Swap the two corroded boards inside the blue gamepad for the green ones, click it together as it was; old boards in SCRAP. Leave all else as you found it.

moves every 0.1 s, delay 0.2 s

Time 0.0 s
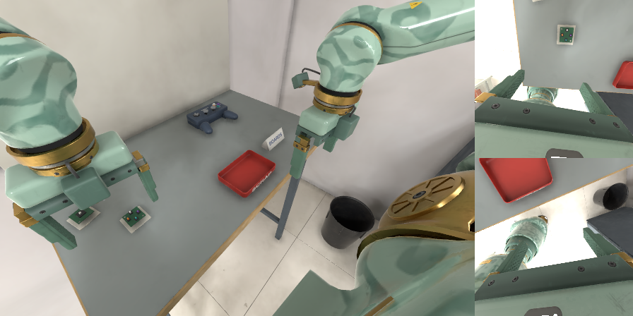C543 R543577329499600501575500566110e606498301 L456574293500600500575500566110e407516240 E459543

hold
L500500499
L502500499500498498500
L504501497500495496500e498500497
R500499499 L507501496499492493500e497499495
L509501494498488490500e496499494
L512501494497484487500e491502492
Re500499500 L515500493496480485500e491501490
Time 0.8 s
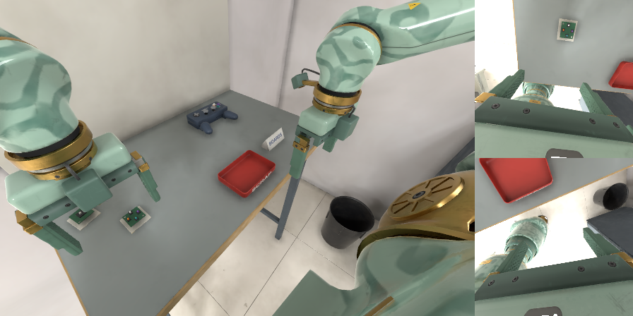C543 R542577329499600501575500566110e605498302 L458575292509600499567494574110e405516239 E459543

L519498492495477482500e489502489
Re500500499 L521494493493472479500e488501486
Re500501499 L523490495490468475500e487502484
L523485497486464473500e486503483
L522480501483460470500e485504481
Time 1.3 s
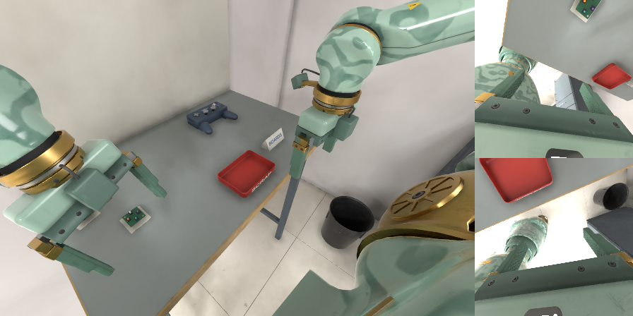C543 R543577329499600500575500566110e605498301 L468573288543590501524488596110e400517232 E459543

L519475506479456468500e485503479
L512471512475453466500e485504478
L504467518471452463500e485504476
Re500500499 L494467523468451461500e486506475
L482469527465450459500e486506475
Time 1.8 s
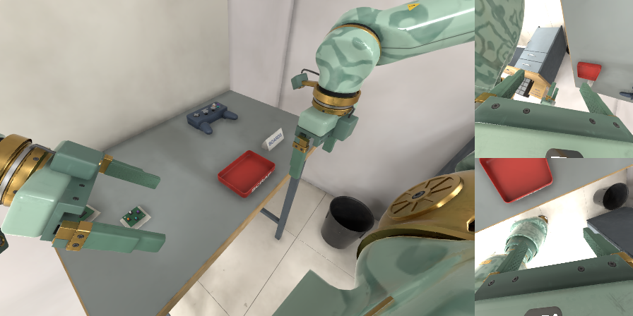C543 R542577329499600500575500566110e605498302 L476561293579557522452536580110e393518222 E459543

L471474529463451457500e487507474
L459481529463451455500e488506474
L449491527463452454500
L442501522464453454500
L438511515465455454500
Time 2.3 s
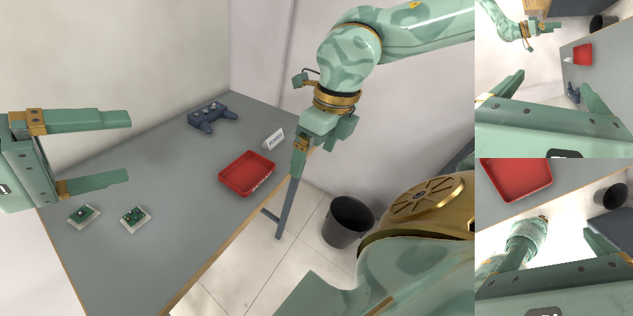C543 R543577329499600500575500566110e605498301 L459549307569524568476596490110e387521208 E459543

L437520506467457456500
L439527498470458458500
L444532490473460461500e495507478
L450535483475462464500e497503480
L457535479478465468500e498503483
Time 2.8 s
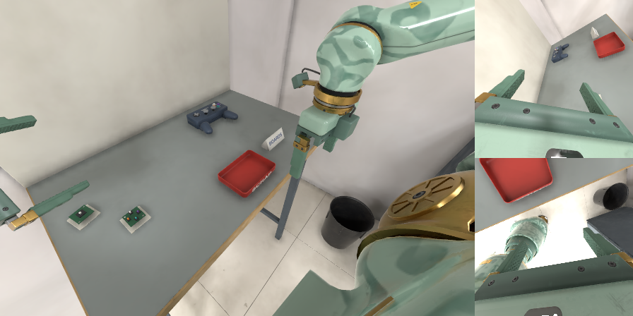C543 R543576329499600500575500566110e606497301 L427560309525533591569559459110e384525196 E459543

L465533476481469472500e499505486
L473531475484473477500e499503487
L479526477486477481500e499503489
L485521480489482485500e500503493
L490516484491486489500
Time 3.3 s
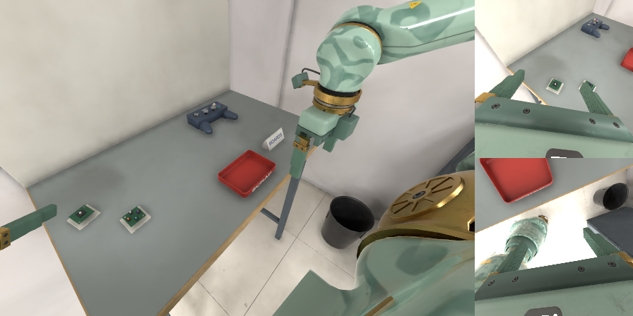C543 R543577329499600501575500566110e605498302 L410577297499557582600508496110e383527188 E459543

L494509489494491493500
L497504494
hold
hold
hold
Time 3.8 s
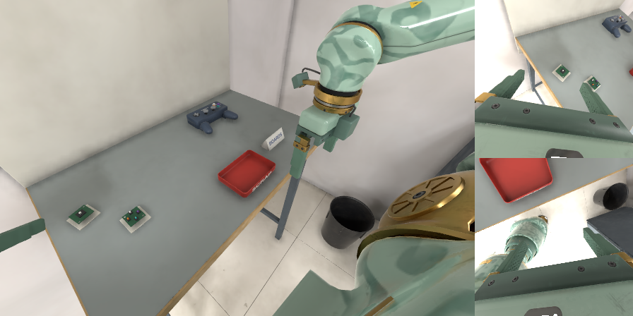C543 R543576329499600501575500566110e606497301 L407582292495564577599497510110e383527185 E459543

hold
hold
L501499500
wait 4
R500500501500503501500
R498501503499507503500e507511504
R496502506498511506500e512521506
R495504508496515508500e515527508
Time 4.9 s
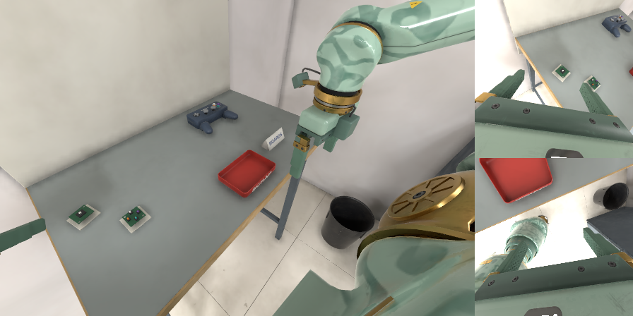C543 R543577329498600500577501564110e607499302 L407582292495564577599497509110e383527186 E459543

R492505509494519510500e515533510
R488507510492522510500e514540515
R483509511490524510500e511547519
R477511511488525510500e505551523
R470511510486525509500e496552528
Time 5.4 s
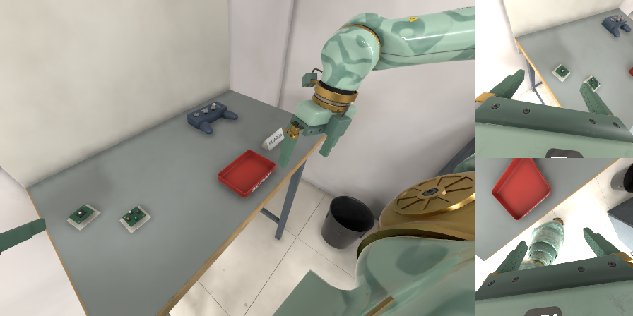C543 R538579334481598493592520535110e613518309 L407582292495564577599497509110e383527186 E459543

R464511508484523506500e487551533
R457511506482521503500e475547538
R451509503482519500500e465541540
R447506499484517496500e455532540
R444501496487516492500e447519539
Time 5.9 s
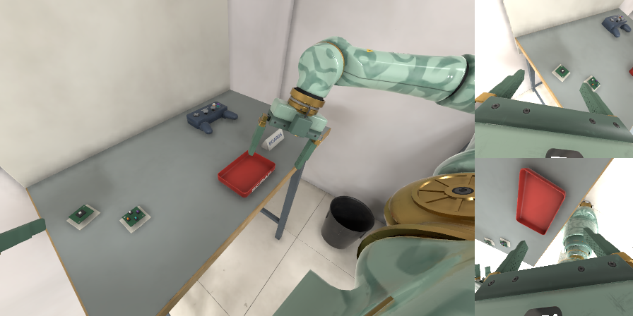C543 R520585338465591477593533487110e604543326 L407582292495564577599497510110e383527186 E459543

R445497494491514488500e442507536
R447494492495513486500e438496531
R451492492499513485500e439486524
R457490492503514484500e439477518
R463488494507514484500e444471511
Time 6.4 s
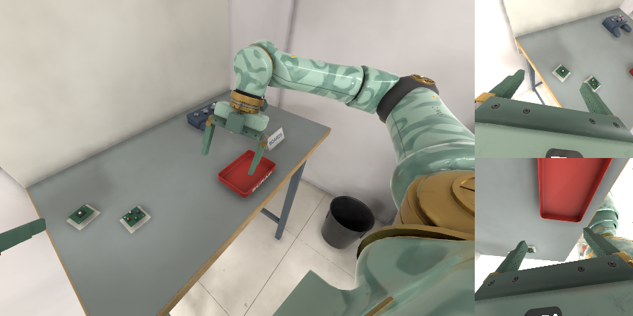C543 R491585336475591469590511458110e573546344 L407582292495564577599497510110e383527186 E459543

R469487496509514485500e450470505
R474485499511514488500e455467499
R480486500512513490500e463470496
R484487501511511492500e470473494
R489491501509509494500e477480494
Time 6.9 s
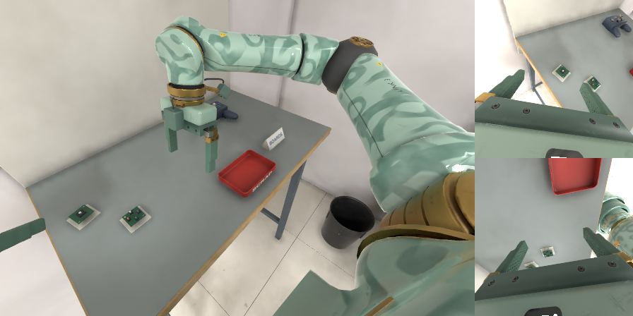C543 R474578334494599486577495436110e548530346 L407582292495564577599497510110e383527186 E459543

R493492501507506497500
R497495500504503499500
hold
hold
R500500500500500500500
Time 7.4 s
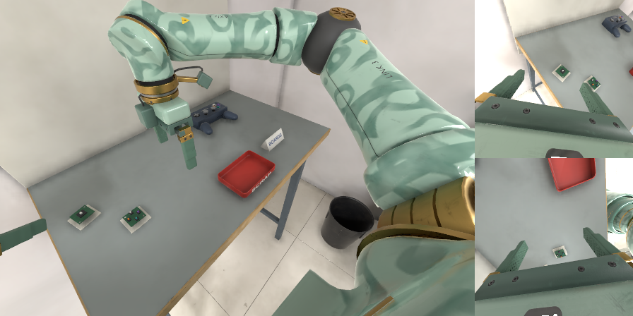C543 R469575335501600499568498427110e541524344 L407582292495564577599497510110e383528186 E459543

hold
hold
B502495500
B505487500
B508478501
R502500502 B511470501
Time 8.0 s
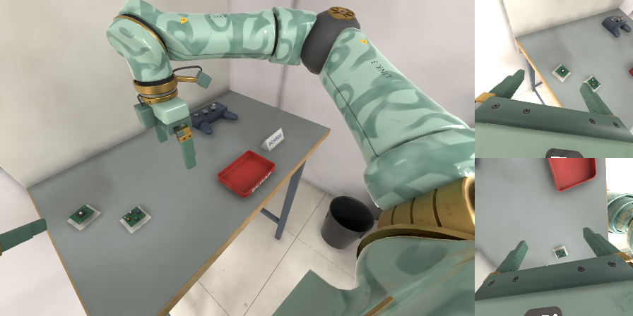C543 R469575335501600499568498427110e542524346 L407582292495564577599497509110e384528187 E459543

B513462501
B516454501
B518448501
B521443501
B522438501
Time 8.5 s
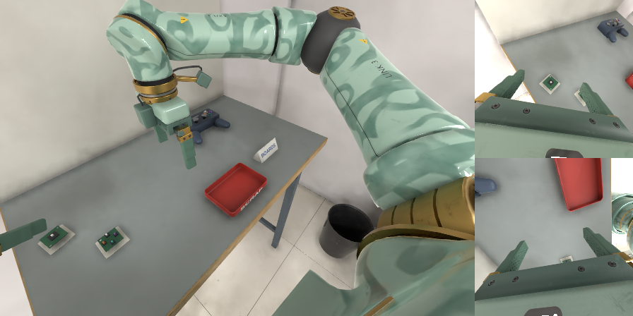C543 R469575335501600499568498427110e542524347 L407582292495564577599497509110e385528189 E459543

B524435502
B524433502
L501499500 B525432502
B524431501
B524433501
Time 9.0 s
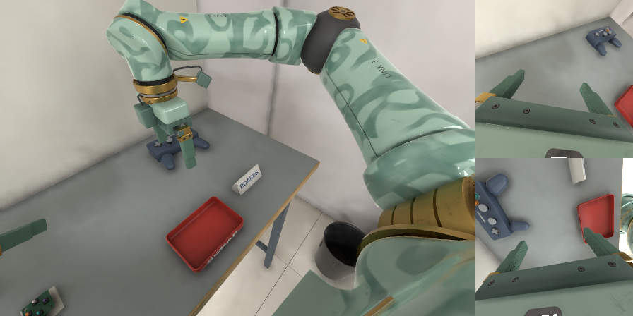C543 R469575335501600498568498427110e542524347 L407582292495564577599497509110e385527189 E459543

B523436501
B522439502
B520443502
B518450501
B516456501
